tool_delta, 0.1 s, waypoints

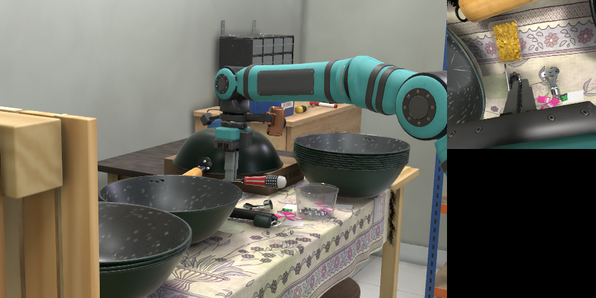R 25 398 1651, -4 100 -8, 42 8 90, 5. Camera 492, 0 20 98, 100 -2 0

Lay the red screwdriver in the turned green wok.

R506479445500500500495
